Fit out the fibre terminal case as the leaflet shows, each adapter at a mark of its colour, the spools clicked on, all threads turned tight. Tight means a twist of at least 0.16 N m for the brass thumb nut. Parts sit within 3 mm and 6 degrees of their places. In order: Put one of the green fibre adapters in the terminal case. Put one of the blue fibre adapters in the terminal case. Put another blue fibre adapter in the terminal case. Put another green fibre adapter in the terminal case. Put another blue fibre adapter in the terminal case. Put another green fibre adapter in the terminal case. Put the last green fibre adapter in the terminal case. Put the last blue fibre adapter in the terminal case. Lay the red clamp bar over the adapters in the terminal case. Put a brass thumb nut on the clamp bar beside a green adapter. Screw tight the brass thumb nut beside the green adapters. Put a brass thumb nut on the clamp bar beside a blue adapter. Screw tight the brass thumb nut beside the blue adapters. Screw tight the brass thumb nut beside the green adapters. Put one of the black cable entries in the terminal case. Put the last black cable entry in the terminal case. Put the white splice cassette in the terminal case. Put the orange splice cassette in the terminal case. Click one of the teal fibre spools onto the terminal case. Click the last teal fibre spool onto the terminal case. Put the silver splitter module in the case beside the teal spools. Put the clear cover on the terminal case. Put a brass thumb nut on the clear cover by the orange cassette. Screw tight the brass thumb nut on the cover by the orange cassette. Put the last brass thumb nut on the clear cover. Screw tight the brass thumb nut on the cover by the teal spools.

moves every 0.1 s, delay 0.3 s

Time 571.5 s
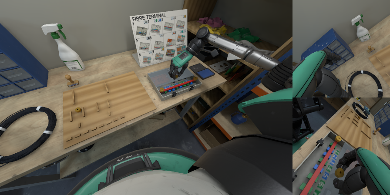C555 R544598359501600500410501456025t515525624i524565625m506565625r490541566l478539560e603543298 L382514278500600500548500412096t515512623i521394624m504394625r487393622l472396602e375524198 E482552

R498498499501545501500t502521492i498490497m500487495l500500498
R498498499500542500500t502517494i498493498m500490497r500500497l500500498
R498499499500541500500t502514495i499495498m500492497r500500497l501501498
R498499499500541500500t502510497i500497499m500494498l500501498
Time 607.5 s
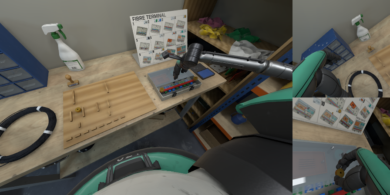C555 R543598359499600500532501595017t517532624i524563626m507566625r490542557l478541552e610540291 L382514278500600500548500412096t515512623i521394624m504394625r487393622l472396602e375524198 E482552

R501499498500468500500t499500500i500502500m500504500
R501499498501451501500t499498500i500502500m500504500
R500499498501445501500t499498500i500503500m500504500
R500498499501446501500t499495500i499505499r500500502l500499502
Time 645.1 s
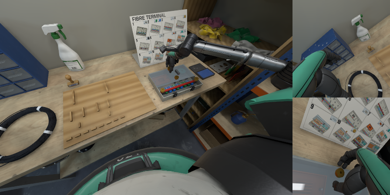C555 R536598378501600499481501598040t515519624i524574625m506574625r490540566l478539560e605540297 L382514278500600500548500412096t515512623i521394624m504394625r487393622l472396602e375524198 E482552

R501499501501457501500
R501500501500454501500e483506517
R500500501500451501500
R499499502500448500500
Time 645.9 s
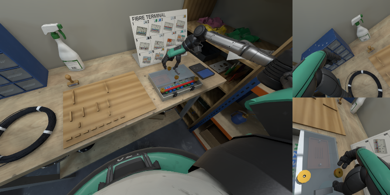C555 R537597378500600500400500505039t515520624i524574625m506574625r490540566l478539560e596543305 L382514278500600500548500412096t515512623i521394624m504394625r487393622l472396602e375524198 E482552

R500499499
R501500499500497498500
hold
hold
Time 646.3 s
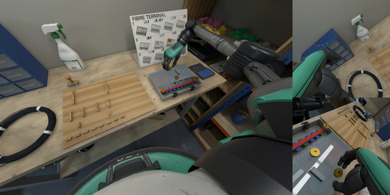C556 R536597378498600500419499442039t515520624i524574625m506574625r490540566l478539560e576544315 L382514278500600500548500412096t515512623i521394624m504394625r487393622l472396602e375524198 E482552

R500501500t500502500i500499500m500498500
R500502500t500507500i500494500m500493500
Rt500508500i500492500m500492500
R500501499500501500500t501510498i500496500m500496499r500500499l501500499
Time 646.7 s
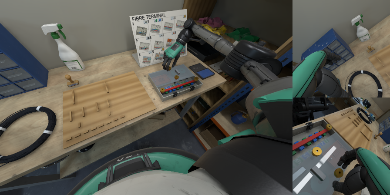C555 R536597378500600500420500439039t515520624i524574625m506574625r490540566l478539560e574543316 L382514278500600500548500412096t515512623i521394624m504394625r487393622l472396602e375524198 E482552

Rt500501500i500500501m500499500r500500501l501500500
R500501500500505500500t500503500i500497500m500496500e506497498
R500500500500522500500i500496500m500497501r500500501
R501500500500541500500t500501500i500498500m500499500
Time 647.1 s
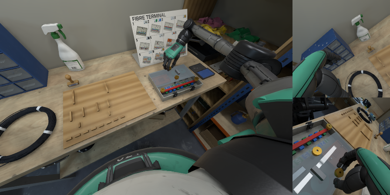C555 R537598377500600500420500440025t515527624i524567625m506567625r490540566l478539559e575544316 L382514278500600500548500412096t515512623i521394624m504394625r487393622l472396602e375524198 E482552

R501500498500551501500t501516495i499492498m500493497r500500498l500500498
R501499498500553501500t502520493i498489497m500491496r500500497
R500498498500553501500l501500497e542490469
R499498499500552501500t504516495m500492497r500500497
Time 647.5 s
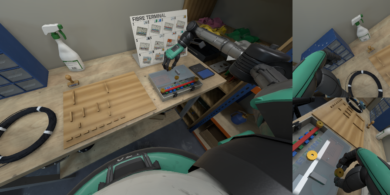C555 R537599378501600500406501466021t515530624i524566625m506565625r490540566l479539560e585544311 L382515278500600500548500412096t515512623i521394624m504394625r487393622l472396602e376524198 E482552

R499498499500548501500r500500497l501500497
R499498498500545501500t503514496m500493498
R498499498501543501500t503513496i499492498m500494498r500500497l500500498
R498499499501542500500t503512497i499493498m500495498r500500497l500500498
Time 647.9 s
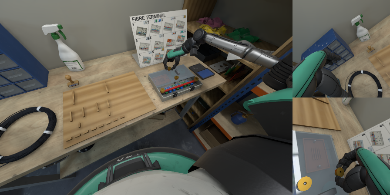C555 R537599378501600499408501539016t514533623i523564625m506563624r490540563l479539557e602541300 L382515278500600500548500412096t515512623i521394624m504394625r487393622l472396602e375524198 E482552

R498499499500542500500t503510497l500500498
R498500499499546500500t503509497i499494498m500495498r500501497l500501498
R498500500500551499500t503508498m500496499
R499500500500554499500l500501499
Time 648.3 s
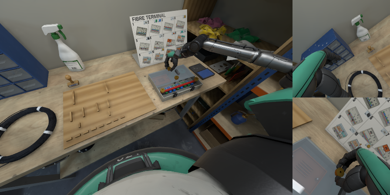C555 R537599377500600500442500582016t514532623i523564625m506563625r490540560l479539554e607539295 L382515278500600500548500412096t515512623i521394624m504394625r487393622l472396602e375524198 E482552

R499500500500554499500t503510497m500495498r499501499l500501499
R500500501499554499500
R500500501499552498500t502508498i500495499m500496499e461508527
R500499501500535498500t501503499i500498500m500499500r501500500
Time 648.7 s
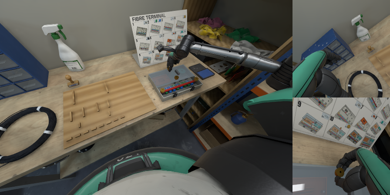C555 R536599378499600500516500599017t514532624i523564625m506564625r490541557l479541552e601542301 L382515278500600500548500412096t515512623i521394624m504394625r487393622l472396602e375524198 E482552

R500499501500513498500t499500500i500501500m500501500
R501499500500485500500t500499500i499502500m500502500
R501499500500462500500t500499500i500503500m500503500l500499501
R501498499501449500500t501498500i500503500m500503500
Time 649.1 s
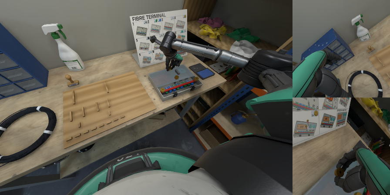C555 R536598377499600500574500568017t515531624i524564625m507563625r490541557l478541551e588546310 L382514278500600500548500412096t515512623i521394624m504394625r487393622l472396602e375524198 E482552

R500498498501446501500t500497500i500503500m500504500
R500498499501446501500e531486474
R500499500501446501500t500497500r499499502l500500502
R500498500501450501500t500497500r499499506
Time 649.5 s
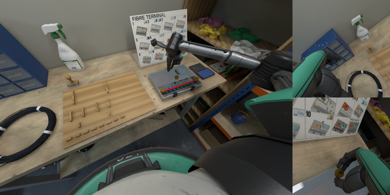C555 R536598378500600500548500588022t515529624i523567625m507566625r491541557l478541552e596544304 L382514278500600500548500412096t515512623i521394624m504394625r487393622l472396602e375524198 E482552

R501498500501454501500i500501500m500501500l501499505
R502498501501457501500l501500503
R501499502501458501500r500500502l500500503
R500499502500457501500r500500502l500500502
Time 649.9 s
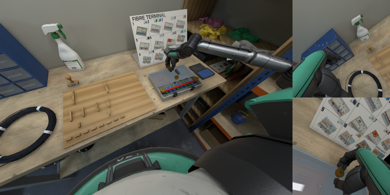C555 R536598377501600500466501594028t515526624i523569625m507569625r490540559l478540554e606539296 L382514278500600500548500412096t515512623i521394624m504394625r487393622l472396602e375524198 E482552

R500500501500454501500r500500502
R501500501500451501500r500500502
R500500501500448501500r500500502l500500501e466508528
R500499501500447500500
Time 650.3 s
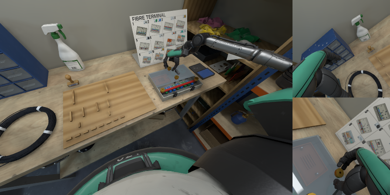C555 R537598377501600500418501557030t515524624i523570625m507570625r490540563l478540557e605540297 L382514278500600500548500412096t515512623i521394624m504394625r487393622l472396602e375524198 E482552

R500499501501446500500
R499500501500447500500i500499500l501499501
R499500500500463499500t500504500i500495500m500496500
hold
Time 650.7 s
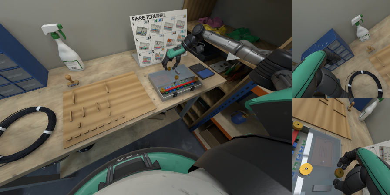C555 R537598377500600500401500488030t515524624i523570625m507570625r490540566l478540559e592544307 L382514278500600500548500412096t515512623i521394624m504394625r487393622l472396602e375524198 E482552

Ri500495500m500496501
R502500500500502499500t500503500m500496500
R501501500499518500500t500501500i500499500m500499500
R500501500499538500500t501510498i500495499m500496498r500500498l500501498e546501477
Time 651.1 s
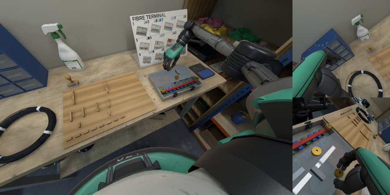C556 R537598377499600500420500440025t515527624i523566625m507567625r490540566l479539560e575544316 L382515278500600500548500412096t515512623i521394624m504394625r487393622l472396602e376524198 E482552

R501500499500550500500t502518494i499490497m499492496r500500497l500500497
R501499498500554500500t502518494l501500497
R500499498500554501500t502517495i498489497m499491497r500500497l501500497
R499499499500552501500t503515496r500500497
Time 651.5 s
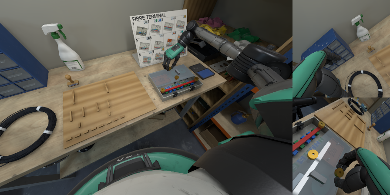C555 R537598378500600500408500462020t515530624i524565625m507565625r490540566l479539559e584544312 L382514278500600500548500412096t515512623i521394624m504394625r487393622l472396602e375524198 E482552

R499499499500549501500t503514496i498490497m500492498l500500498
R499499499500545501500t503512496i498492497m500494498r500500497l500500498
R499499499500543501500t503510497i499494498m501496499l500500498
R499500498500543501500t503507498i499495498m501497499r500501497l500501498
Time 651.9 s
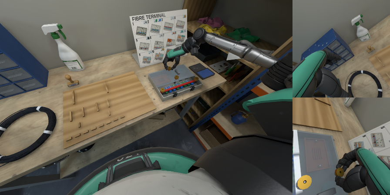C555 R536598378501600500407501536015t514533623i524563625m505563624r490540562l479539556e601542300 L382514278500600500548500412096t515512623i521394624m504394625r487393622l472396602e375524198 E482552

R499500498500543500500t503506499i499495499l500501498
R499500499500545499500t503505499m500497499r500501498
R499500499499550499500r500501498l500501499
R499501500500553499500t503504499i499495499m500497499l500501499
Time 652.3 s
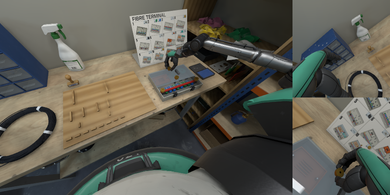C555 R537598378500600499446500584016t514532623i524563625m506564625r490540559l479540553e607539295 L382514278500600500548500412096t515512623i521394624m504394625r487393622l472396602e375524198 E482552

R499501500500554499500t502504499r500501499
R500500501500554499500t502503499i499496499m500498499r499502500
R500501501499553499500e460507528
R500500500499539498500t501502500i500499500m500499500r500500501
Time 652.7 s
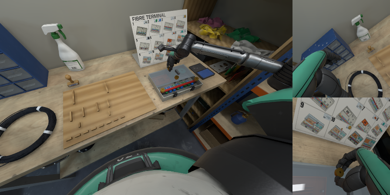C555 R536598378499600500512500599017t515532624i524564626m506564625r490541557l478541552e602542300 L382514278500600500548500412096t515512623i521394624m504394625r487393622l472396602e375524198 E482552

R500500500500518498500t500501500i500501500m500501500r501499500
R501500499500490499500t500499500i500502500m500502500
R501499499500465500500i500503500m500502500
R501499499500451500500t500498500i500503500m500503500
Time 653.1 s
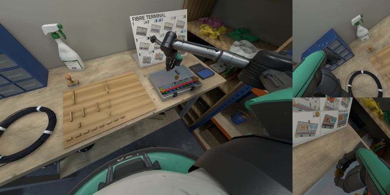C555 R536598378499600500573500569018t515530624i524563625m506563624r490543557l478541551e588546309 L382514278500600500548500412096t515512623i521394624m504394625r487393622l472396602e375524198 E482552

R500498498500447501500t500497500i500504500m500504500
R500498498500446501500t500495500i500505500r500498503l500500503e532486474
R500499499501446501500t500496500i500503500r499499506l500499503
R500498500501449502500m500501501l501498506
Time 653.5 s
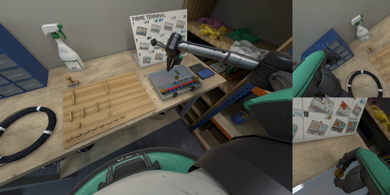C555 R536598378500600500543500590022t515528624i524566626m506566625r491542557l478541551e596544305 L382514278500600500548500412096t515512623i521394624m504394625r487393622l472396602e375524198 E482552

R501498501501453502500r500500503
R501498502501456502500r500500502l500500503
R501498502501457501500r500500502l500500502
R500498501501457501500l500500502
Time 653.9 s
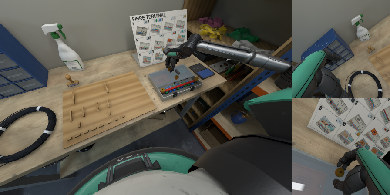C555 R536598377501600499469501595030t515524624i524570626m506569625r490540562l478540555e606540296 L382514278500600500548500412096t515512623i521394624m504394625r487393622l472396602e375524198 E482552

R500499501501455501500r500500502
R500500501501452501500r500500502e477508522
R500500501500449501500
R500499502500447500500
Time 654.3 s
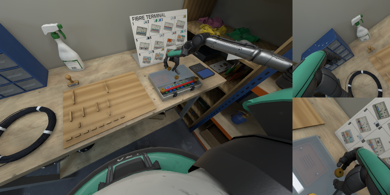C555 R537598377501600500424501565031t515524624i524570626m506569626r490540564l478540558e605540297 L382514278500600500548500412096t515512623i521394624m504394625r487393622l472396602e375524198 E482552

R500500501501446500500
R499500501501446500500
R499499500500460499500
R499498499499480499500
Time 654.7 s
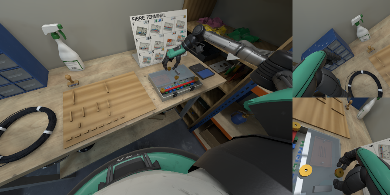C555 R537598378500600500400500491031t515524624i524570626m506569626r490540566l479539559e592544307 L382514278500600500548500412096t515512623i521394624m504394625r487393622l472396602e375524198 E482552

hold
R502500500
hold
hold
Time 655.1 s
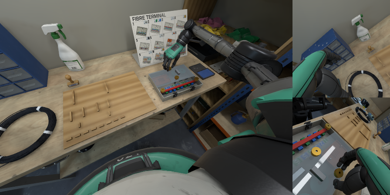C555 R536598377499600500420499440031t515524624i524570626m506569626r490540566l479539559e575544316 L382515278500600500548500412096t515512623i521394624m504394625r487393622l472396602e376524198 E482552

hold
hold
R500500499t500503500i500496500m500496500
R500501499t500504500i500494500m500494500
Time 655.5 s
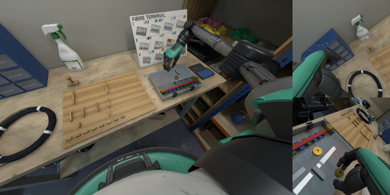C555 R537598377499600500420499440031t515524624i524570626m506569626r490540566l479539559e574544316 L382514278500600500548500412096t515512623i521394624m504394625r487393622l472396602e375524198 E482552

R500501499500501500500t500504500
R500500500500505500500t500504501i500496500
R500500500500522499500t500499500e529499488
R501500500500541500500t500504499i499496499m500496499r500500499
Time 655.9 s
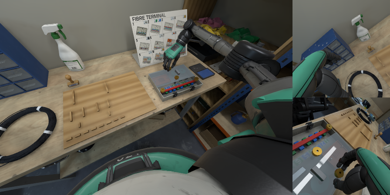C555 R537598377499600500420499440026t515526624i524567626m506566626r490540566l479539559e574544316 L382514278500600500548500412096t515512623i521394624m504394625r487393622l472396602e375524198 E482552

R502500498500552501500t500502500i499499500m500499500r499500500
R501499498500554501500r500500501
R500499499500553501500t500502500i500497500m500497499r500500501
R500500499500551501500t501505499i500495499m500494498r500500498l500500498
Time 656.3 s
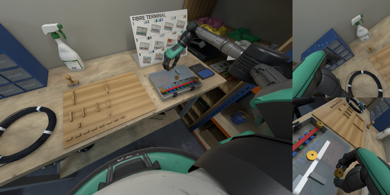C555 R537598377501600500406501465020t515528624i524564626m506564626r490540566l479539559e585544311 L382515278500600500548500412096t515512623i521394624m504394625r487393622l472396602e376524198 E482552

R500500499500548501500t500503499i500496499m500495498r500500497e524486479
R500500499500545501500t501502499i499498499m500497499r500500497l501500497
R500500499500543501500t501501499i499499499r500500497
R500500499500542500500t501500499r500501498
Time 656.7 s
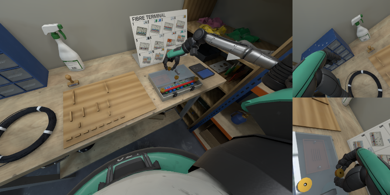C555 R536598377501600500405501531019t515530625i524563626m506565626r490540566l479539559e602542300 L382514278500600500548500412096t515512623i521394624m504394625r487393622l472396602e375524198 E482552

R500500499500543499500t501500500r500501499e498506501
R500500499500547499500t501502500
R501501499499551499500t501507499i499495499m500494498r500500499l500501499
R502501500499553499500t501508498m500492497r500500497l500501498
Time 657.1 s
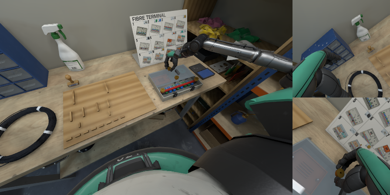C555 R536598377500600500448500585019t515530624i524563625m506565626r490540562l479539556e607539295 L382514278500600500548500412096t515512623i521394624m504394625r487393622l472396602e375524198 E482552

R502501500500554499500t500506498m500493497
R502501500500555498500t499504499r500500497l500501498e463510528
R502501500499552498500t499503499i499497499m500496499
R502500499499535498500t500501500i500499500m500499500r500501500e472503518
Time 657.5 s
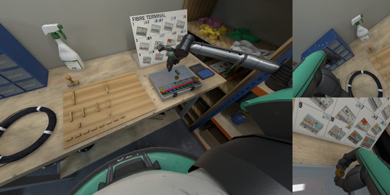C555 R536598378499600499515501599018t516531624i524563626m507565626r490541561l479540555e601544300 L382515278500600500548500412096t515512623i521394624m504394625r487393622l472396602e375524198 E482552

R501500498499513499500t500501500i500501500m500501500r500500501l500499501
R501499498500485499500t500499500i500502500m500502500
R501499498500461500500i500502500m500503500
R501499498500448501500t500498500i500502500m500503500
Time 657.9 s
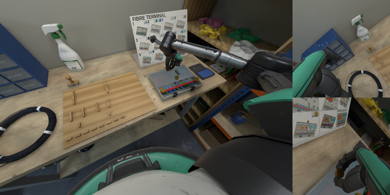C555 R536598378499600500574500568018t516530624i524562626m507564626r490541559l478541553e588547309 L382515278500600500548500412096t515512623i521394624m504394625r487393622l472396602e376524198 E482552

R500498498501445501500t500495500i500505500m500505500r500500501l500500501
R499498499501445501500i499506499r500500502l501499502e531484475
R499498500501446501500t499497500m500502500l501499503
R500497501501450502500i499501500r500500502l501499503
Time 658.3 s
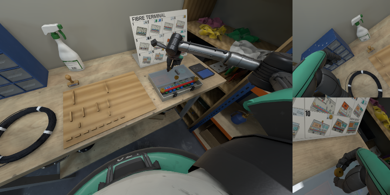C555 R536598377500600500549500587022t516529624i524566626m507566626r490541560l478540554e596545304 L382515278500600500548500412096t515512623i521394624m504394625r487393622l472396602e375524198 E482552

R501497501502454502500t499499500i500499500r500500502l500500502
R501498501502456501500r500500502l500500502
R501498501502456501500r500500502
R501498502501456501500r500500502l500500502
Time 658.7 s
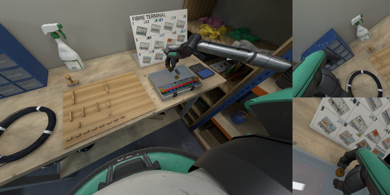C555 R536598377501600499467502594031t515525624i524571625m507570626r490541562l479539557e606539296 L382514278500600500548500412096t515512623i521394624m504394625r487393622l472396602e375524198 E482552

R500498502501454501500r500500502l500500501
R500499502501451501500
R500499502501448501500
R500500501501447501500
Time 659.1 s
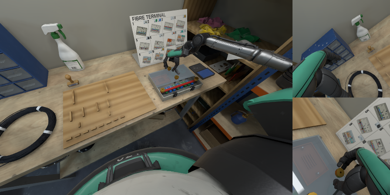C555 R537598377501600499418501557031t515524624i524570625m507570626r490541564l479539559e605540297 L382514278500600500548500412096t515512623i521394624m504394625r487393622l472396602e375524199 E482552

R500499501500446500500e448499533
R500500501500447499500t500501500i500499500m499497499
R499498501500464499500t500504500i500496500m499494499
R499500500500485499500
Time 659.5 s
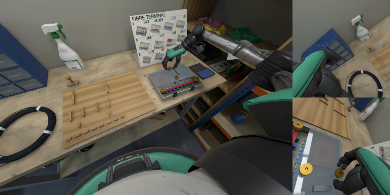C555 R537598377499600501401500487031t515524624i524570625m507570626r490541566l479539560e592545307 L382514278500600500548500412096t515512623i521394624m504394625r487393622l472396602e375524198 E482552

Rt500504500i500496500m500496500
R502501500500502499500t500503500i500496500
R501501500500518499500i500499500
R500501500500538499500t501510497i499496499m500495498r500500498l500500498
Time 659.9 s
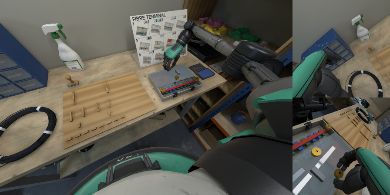C555 R537598377499600500420499441026t515526624i524568625m506566625r490541566l479539560e575543316 L382515278500600500548500412096t515512623i521394624m504394625r487393622l472396602e376524198 E482552

R501499499500550500500t501517495i499493498m500492497r500500497l501500497
R501499498500554501500t502517494i499492497m500491496e553495466
R500498498500554501500t502517494i499492497m500490496r500500497l501501497
R500498498500552501500i499491498m499489496r500500497
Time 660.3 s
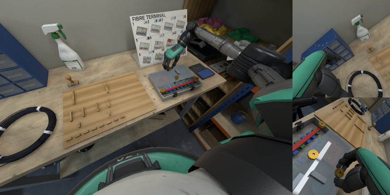C555 R537599377501600500408501462019t515530624i524564625m506564625r490541565l479539559e584545312 L382515278500600500548500412096t515512623i521394624m504394625r487393622l472396602e375524198 E482552

R499498498500549501500t502516495l500500498
R499498498500546501500t502515495i499492498r500500497l500500498
R499499498500543501500t502513496i498493498m500491497l500500498
R499499498500542501500t503511497i499495498m500492497r499501497l500501498
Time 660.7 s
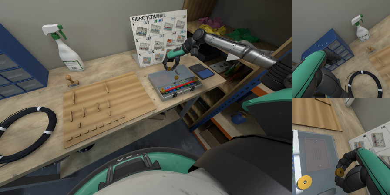C555 R537599377501600499407501536016t515532623i524563625m506564625r490541561l479540555e601542300 L382515278500600500548500412096t515512623i521394624m504394625r487393622l472396602e375524198 E482552

R499499498500543500500t503509498i499496499m500493498l500501498
R499500499500546499500t503508498
R499500499500550499500t502507498r500501498l500501499
R499500499500553499500t501506499m500494498l500501499
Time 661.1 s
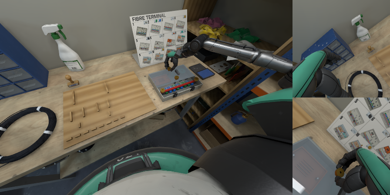C555 R536599377500600499446501584016t514532623i524563625m506564625r490541558l479540553e607540295 L382515278500600500548500412096t515512623i521394624m504394625r487393622l472396602e375524198 E482552

R499500500500554499500t501505499i499495499m500493498r500501499
R500500500500554499500i499496499r500501499
R500500500499553499500t501505499m500495498e461510527
R500500500499539499500t500503499i500499499m500498499
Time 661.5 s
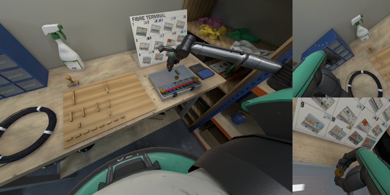C555 R536599378499600500503500600017t516532624i524564625m506564625r490542557l478541552e602543300 L382515278500600500548500412096t515512623i521394624m504394625r487393622l472396602e375524198 E482552

R500500500500518498500t499500500i500501500m500501500r500499500
R501499499500490499500i500502500m500502500
R501499499500465500500t500499500i500502500m500503500
R501499498500451501500t500498500i500503500m500503500
